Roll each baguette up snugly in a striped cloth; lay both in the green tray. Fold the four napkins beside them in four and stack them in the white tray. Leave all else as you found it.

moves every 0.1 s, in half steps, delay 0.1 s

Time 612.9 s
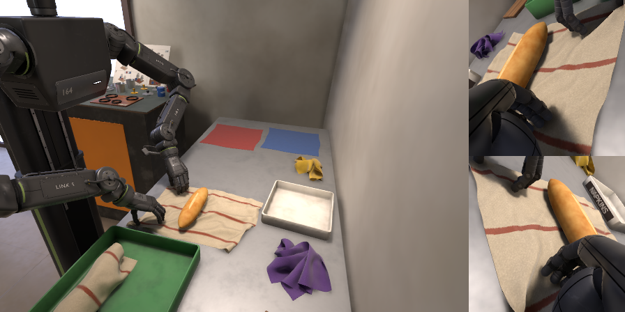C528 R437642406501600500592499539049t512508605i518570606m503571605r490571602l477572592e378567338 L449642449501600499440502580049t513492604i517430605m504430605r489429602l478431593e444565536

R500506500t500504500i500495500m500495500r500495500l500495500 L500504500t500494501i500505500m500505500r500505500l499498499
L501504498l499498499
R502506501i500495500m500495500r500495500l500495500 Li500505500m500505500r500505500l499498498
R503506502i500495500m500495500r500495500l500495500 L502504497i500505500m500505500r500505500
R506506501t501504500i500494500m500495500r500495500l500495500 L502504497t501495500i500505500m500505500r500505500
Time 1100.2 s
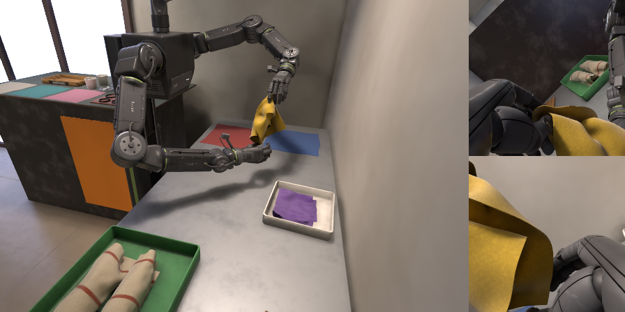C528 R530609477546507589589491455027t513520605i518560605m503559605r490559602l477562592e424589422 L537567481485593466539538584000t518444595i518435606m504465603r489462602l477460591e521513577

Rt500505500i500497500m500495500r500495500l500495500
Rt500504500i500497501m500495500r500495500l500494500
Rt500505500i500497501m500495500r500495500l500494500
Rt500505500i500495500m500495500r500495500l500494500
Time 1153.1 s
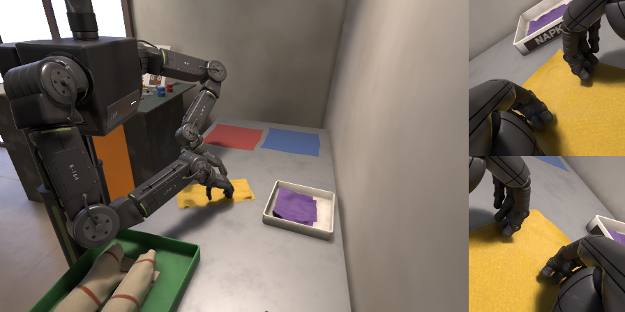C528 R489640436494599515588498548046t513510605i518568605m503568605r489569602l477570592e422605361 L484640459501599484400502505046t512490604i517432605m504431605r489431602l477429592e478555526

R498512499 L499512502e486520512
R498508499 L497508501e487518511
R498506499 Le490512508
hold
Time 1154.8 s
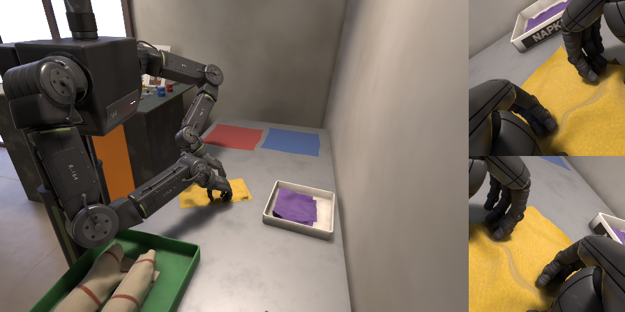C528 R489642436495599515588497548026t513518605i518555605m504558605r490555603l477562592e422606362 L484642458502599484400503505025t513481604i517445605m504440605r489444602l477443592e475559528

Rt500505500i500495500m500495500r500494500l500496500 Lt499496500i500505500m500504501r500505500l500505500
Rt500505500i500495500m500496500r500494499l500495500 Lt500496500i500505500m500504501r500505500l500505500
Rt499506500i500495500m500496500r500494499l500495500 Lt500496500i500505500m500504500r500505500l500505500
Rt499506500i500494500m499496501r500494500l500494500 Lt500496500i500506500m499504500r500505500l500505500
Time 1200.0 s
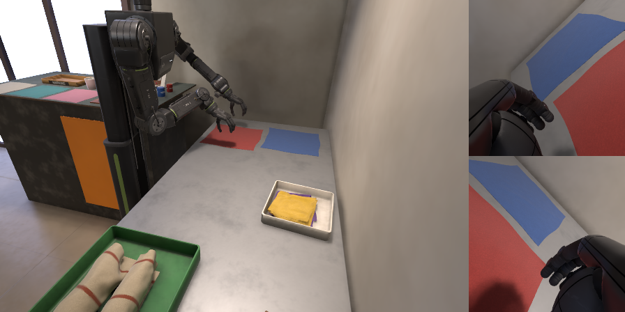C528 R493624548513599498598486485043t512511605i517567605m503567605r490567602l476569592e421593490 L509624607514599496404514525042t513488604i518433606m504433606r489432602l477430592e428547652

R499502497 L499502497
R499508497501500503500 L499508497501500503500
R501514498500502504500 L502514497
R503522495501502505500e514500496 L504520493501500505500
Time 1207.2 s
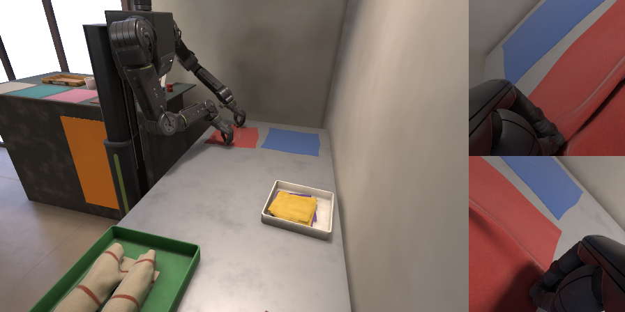C528 R495640546503600499598497481000t513537603i519540605m505537604r489538602l477540592e432592484 L512640604503600499403503525000t511463602i518464603m502463605r489462602l476460592e434559645

R498474499499500497500i497489495m499498497r500504500l500502500e478502513 L497474498
R497476498l500504500e476502514 L497476498499500497500
R497480498499502497500t502515493i497491496m500499498e481502512 L498478499
R499486497t502509497i498493497m500500499e488502509 L498484499
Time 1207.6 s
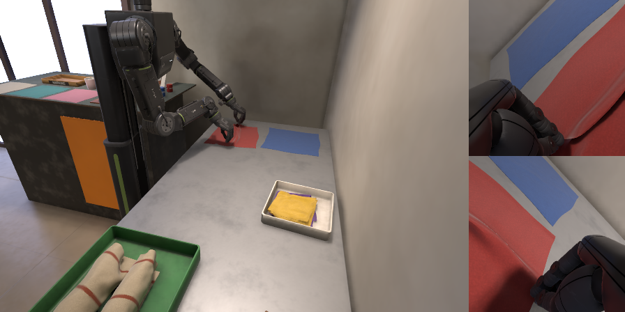C528 R495636546504600499598496482000t512538602i519541605m503538604r489541602l477542592e430593486 L512636604504600499403504525000t511463602i518464603m502462605r489462602l476460592e434556647

R499490497t501500500i500497499m500501501e491500507
R498494499501500498500t501498500i501498499m499502501 L498494499
hold
hold
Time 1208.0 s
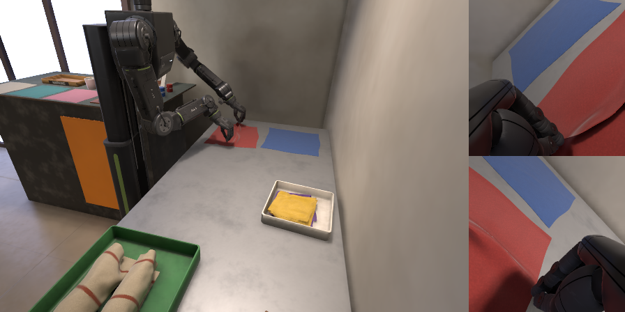C528 R495635546505600499598495481000t512535603i518541605m503540605r489542602l477544592e428593487 L512634604505600499403505525000t511463602i518464603m502462605r489462602l476460592e433555648

hold
Rt501501499i501501500 L497500498t504484493m502505497r500499500
R500498500t501495500i501509502m500506501r499507501l499506501 L497504498t503497500i499497501m500494501r499489503l497491502
R501496503t501483501i502523504m499519502r500516501l498516502 L498508496t501524505i502475505m499470503r497469504l495473502
R503494506t501476501i502530502m500525501r499525500l500523500 L499514497t502540503i500453502m499455501r499458500l499463497
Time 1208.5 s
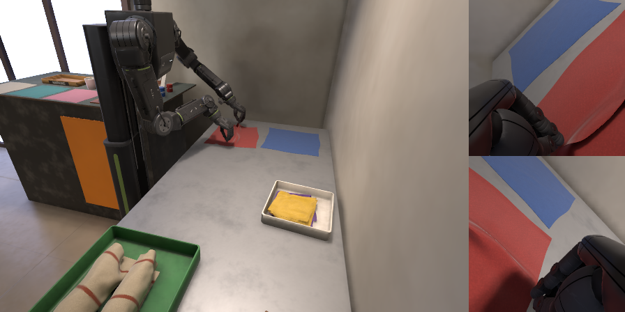C528 R495635546505600499598495481000t511532603i518540605m503543605r489544602l476545592e428593487 L512635604505600499403505525000t510462602i518463604m504461605r489459603l476458593e433555648

R502492508499500502500t500480500i500524499m501518499r501518499e499498518 L499516497t502542500i500461500m500465499r500466497l503467493
R503492511t500489500m501511499l501510499e497498521 L498518496i498474496m501483497r503482496l504481493
R503492511r501505499l501506499e497498521 L498518496502500501500m501491498r502492498l502490496
R503492511502500501500l501504499e499496518 L497520498l501494497
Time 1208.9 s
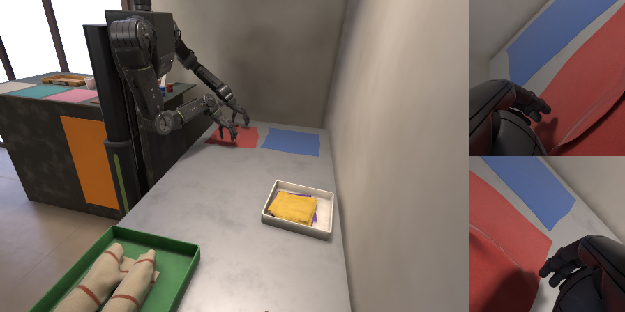C528 R496634548505600499598495481046t512509604i519569606m503567606r489566602l476568593e428593489 L512637604504600499403505525073t513504605i518418606m503419606r488416603l476421590e433557646

R502494508t501500500i499500500e499496513 L498518496i500499500l500496498
R500496504t501501500r500501500 L498516496
L499514497501500503500
R497498501
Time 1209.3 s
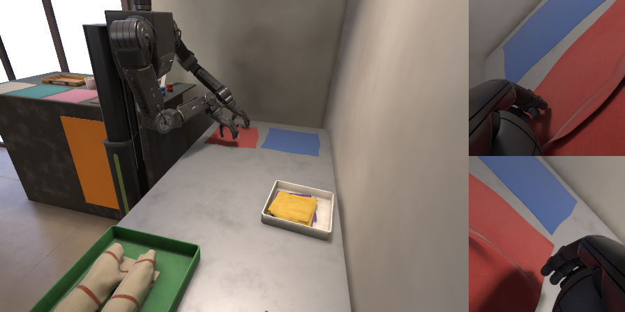C528 R497633549504600500598496481049t512508604i518570606m503569606r490570602l477572592e427592491 L511641603504600499403504525081t513508604i518413605m503413606r489413603l476414587e434559645

L498504499
hold
R498498499
hold
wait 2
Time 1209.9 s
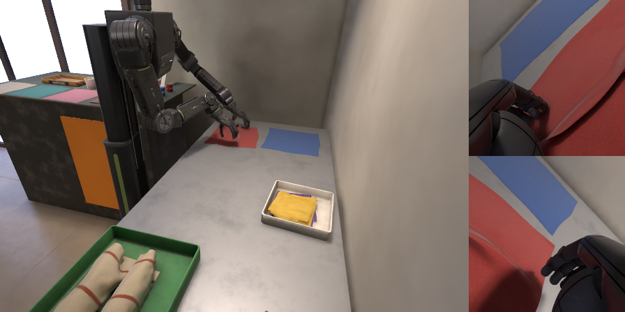C528 R497632550504600500598496481048t512509604i518570606m503569606r490570602l477572592e427592492 L511642603502600499403502526081t513508604i518413605m503413606r489413603l476414587e434560645

hold
hold
Lt500499500
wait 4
Lt500499500
Lt500498500
Lt500497500
Lt500497501
hold
hold
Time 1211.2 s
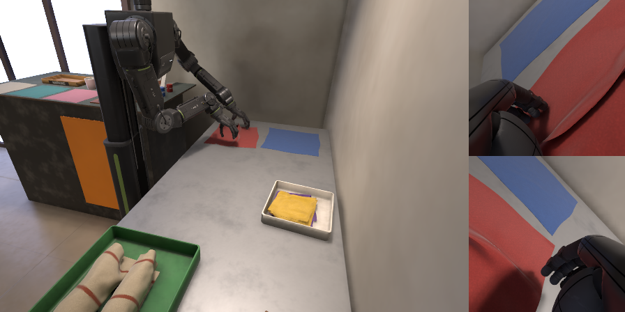C528 R496632550504600500598496481048t512509604i518570606m503569606r490570602l477572592e427592492 L511642603502600499403503526080t513506604i518413605m503413606r489413603l476414587e434560645

Lt501498500
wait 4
L499492497
L499486497
L499480497t500501500
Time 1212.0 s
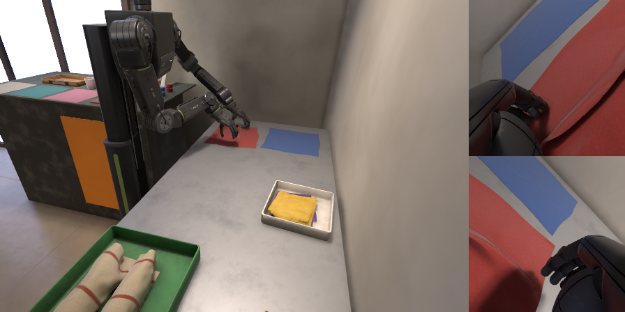C528 R497632550504600500598496481048t512509604i518570606m503569606r490570602l477572592e427592492 L511642603502600499403502526078t513504604i518413605m503413606r489413603l476414587e434560645

L498480496t499503500
L498484496t499504500
hold
Lt500501500
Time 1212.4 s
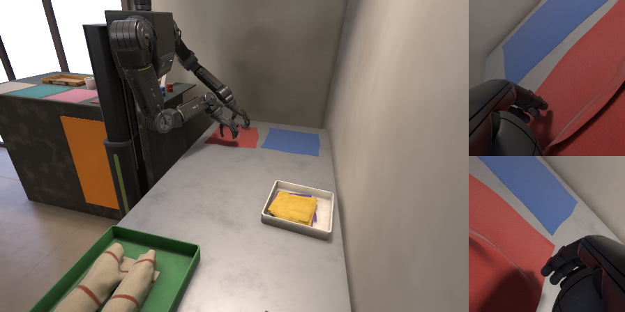C528 R497632550504600500598496481048t512509604i518570606m503569606r490570602l477572592e427592492 L511639603503600499403503525081t513507604i518413605m503413606r489413603l476414587e434558646

hold
hold
Lt500493500i500505500m500505499r500504500l500504502
Lt500488500i500511500m500511499r500510500l500509504
L499498497t500488500i500512500m500512500r500511500l500509504
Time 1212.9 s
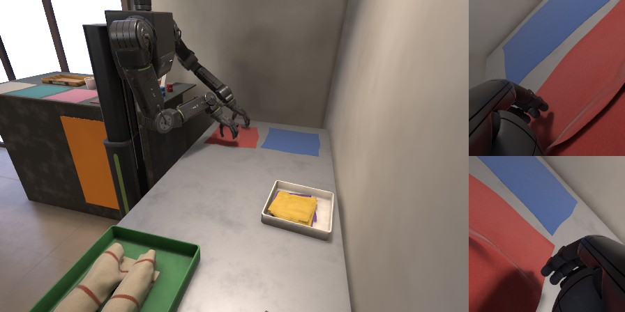C528 R497632550504600500598496481048t512509604i518570606m503569606r490570602l477572592e427592492 L512639603503600499403503525074t513504605i518418606m503416605r489416603l476417588e434558646

Lt500488500i500511500m500513501r500511500l500508503
Lt500493500l501507501
Lt500493500i500503500m500501500r500507500l501506500
Lt500499500i500501500m500502500r500501500l500501500
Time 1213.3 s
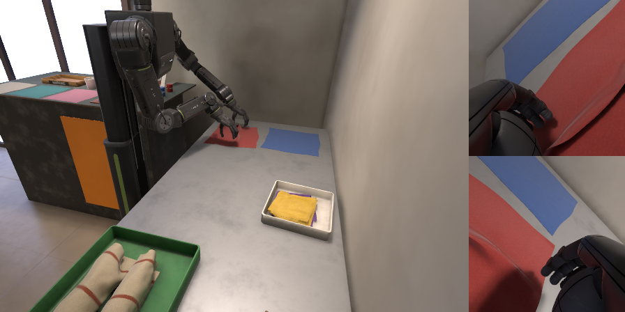C528 R497632550504600500598496481048t512509604i518570606m503569606r490570602l477572592e427592492 L512639603503600499403503526048t513491604i518430606m503431606r489429603l477428592e434558646

Lt500499500r500505500l500503500
Lt500491499i500505499m500505499
Lt500499500i500502500m500502500r500502500l500501500
Lt500497500i500502500m500502500r500501500l500501500
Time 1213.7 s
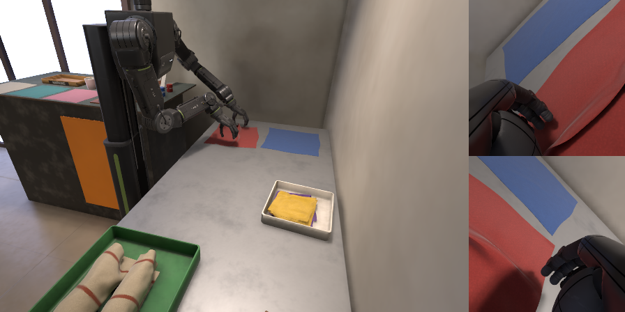C528 R497632550504600500598496481048t512509604i518570606m503569606r490570602l477572592e427592492 L512639603503600499403503526039t513485604i518433605m504433605r489434603l477432592e434558646

Lt500502500i500501500
Lt500501500
Li500501500
L499498497
hold
L500498496
hold
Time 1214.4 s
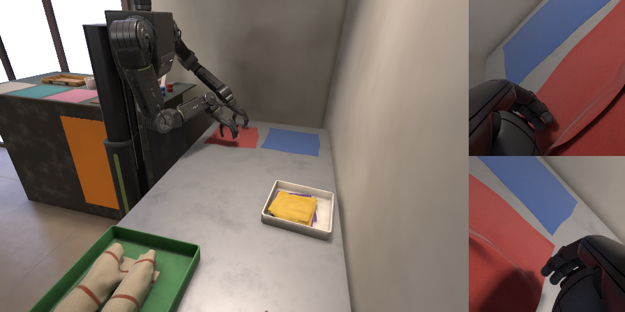C528 R497632550504600500598496481048t512509604i518570606m503569606r490570602l477572592e427592492 L512639603503600499403503526039t513486604i518435605m504434605r489434603l477433592e434558646

L502498497
hold
L499500497
L499504497
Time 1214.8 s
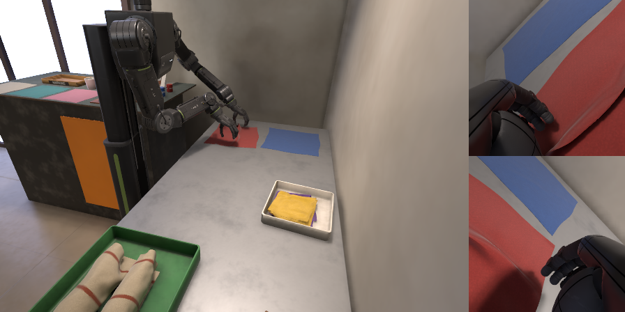C528 R497632550504600500598496481048t512509604i518570606m503569606r490570602l477572592e427592492 L512639602503600499403503526039t513486604i518435605m504434605r489434603l477433592e435558645

L499510497
L499514497
L498516499
L497514498
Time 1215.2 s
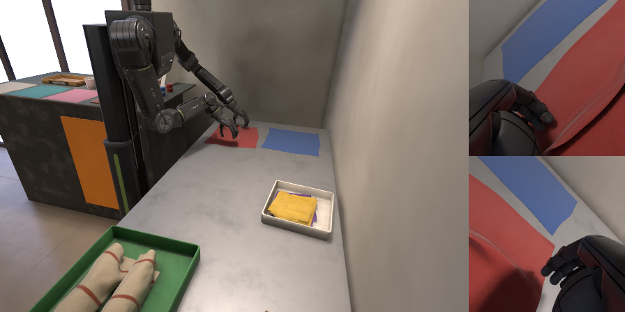C528 R497632550504600500598496481048t512509604i518570606m503569606r490570602l477572592e427592492 L513641602503600499403503526039t513486604i518435605m504434605r489434603l477433592e435559645

hold
L498504499
hold
hold
hold
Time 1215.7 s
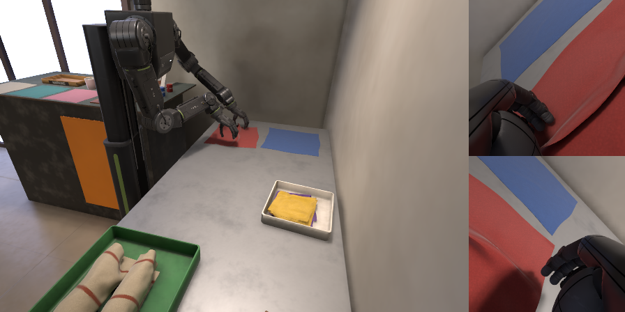C528 R496632550504600500598496481048t512509604i518570606m503569606r490570602l477572592e427592492 L512642602502600499403502526039t512486604i518435605m504434605r489434603l477433592e435560644

Lt500507500i500494500m500494500r500494499l500494500
Lt500510500i500493500m500493500r500493499
Lt500511500r500494500
Lt501509500l500498500
hold
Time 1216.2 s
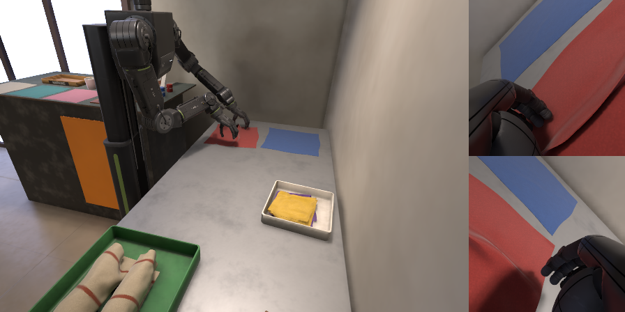C528 R497632550504600500598496481048t512509604i518570606m503569606r490570602l477572592e427592492 L513642602502600499403502525053t512494604i518428605m503428605r489428602l477427592e435560644

hold
Lt501501500
Lt500499500
Lt500498501
Lt500497501
hold
Lt501496500
hold
Lt501495500
Lt501500500i500495500m500495500r500496500l500496499
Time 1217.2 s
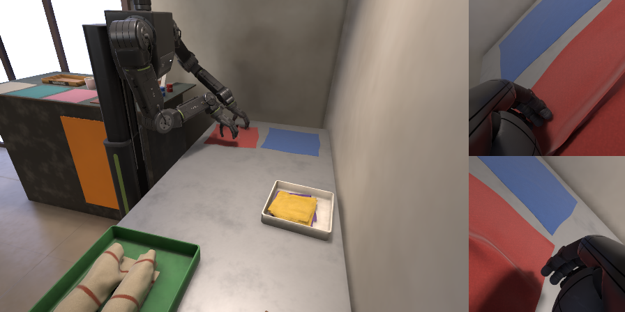C528 R496632550504600500598496481048t512509604i518570606m503569606r490570602l477572592e427592492 L512642602502600500403502525056t513497604i518428605m503428605r489427602l477425592e435560644

Lt500505500i500492500m500492500r500492500l500493497
Lt500506500i500493500m500493500
Lt500506500
Lt501504500l499497499
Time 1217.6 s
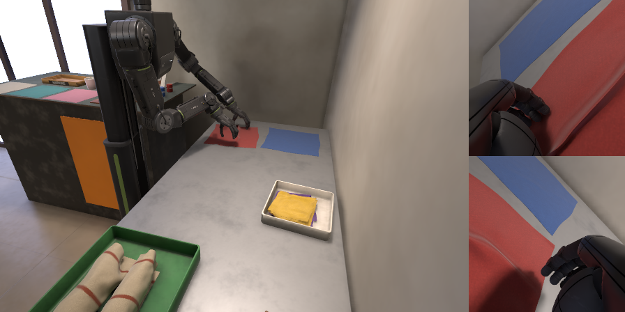C528 R497632550504600500598496481048t512509604i518570606m503569606r490570602l477572592e427592492 L513642602502600500403502525068t513501604i518420605m503420605r489419602l478421590e435560644

hold
hold
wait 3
Lt500506499i500494500m500494500r500494500l500495498
Lt500508498m500492500r500493500l500494497
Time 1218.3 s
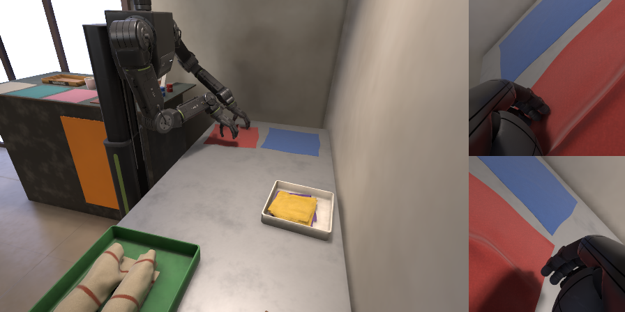C528 R496632550504600500598496481048t512509604i518570606m503569606r490570602l477572592e427592492 L512642602502600500403502525072t513504604i518420605m503420605r489419602l477419589e435560644

Lt500508498i500494499r500494500
Lt500505498
hold
Lt500499500m500499500
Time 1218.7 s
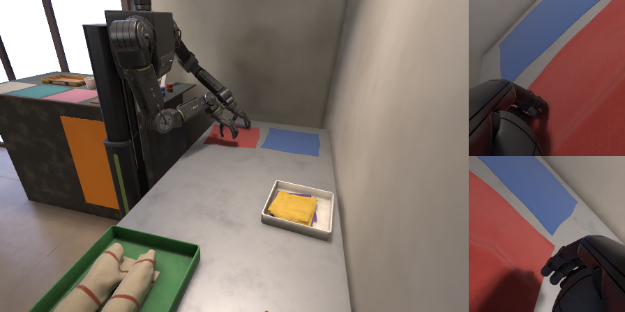C528 R497632550504600500598496481048t512509604i518570606m503569606r490570602l477572592e427592492 L512642602502600499403502526081t513513602i518412605m503412605r489411603l477413586e435561644

Lt500497501
hold
Lt500498501
hold
Lt500498501
